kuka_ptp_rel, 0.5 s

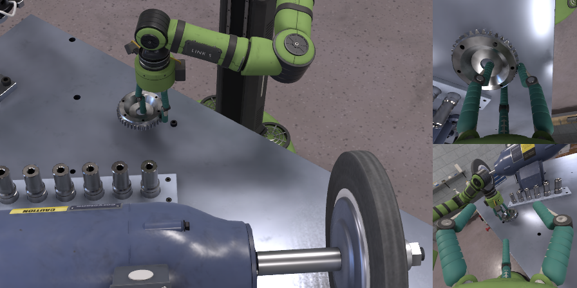R joints 5 25 19 142 -92 70 -28, 410 -128 239, 54 84 -7, 84 -53 12, 102. L joints 74 33 -69 99 78 -104 160, 481 131 62, -1 0 -100, -99 -14 1, 49. Torso joints 738. Camera 1310 812 1237, -54 -34 -77, -56 82 3

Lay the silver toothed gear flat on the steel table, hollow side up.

R: PTP_REL {A1 0.02, A2 0.00, A3 -0.06, A4 0.07, A5 -0.09, A6 -0.01, A7 0.08}
R: GRIP(102.0)
L: PTP_REL {A1 3.71, A2 -21.49, A3 -3.11, A4 -22.24, A5 -3.61, A6 2.36, A7 -9.02}
L: GRIP(39.0)
